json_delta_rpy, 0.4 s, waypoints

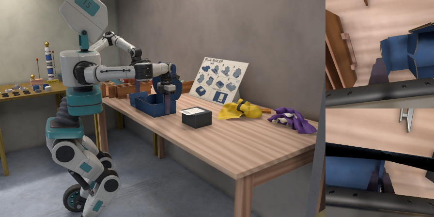R 489 -192 20, 0 0 -100, 22 -97 0, 9. L 401 147 77, -1 1 -100, 23 -97 -1, 0. Base. Camera -41 -1755 536, 30 91 -29, 95 -31 -2

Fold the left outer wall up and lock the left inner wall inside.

{"right": {"position": {"x": -0.6, "y": 2.2, "z": 0.0}, "rotation": {"roll": 0.2, "pitch": 0.0, "yaw": 0.0}, "grip": 0.06}, "left": {"position": {"x": -10.2, "y": 45.0, "z": -33.3}, "rotation": {"roll": -0.6, "pitch": -0.4, "yaw": 0.1}}}
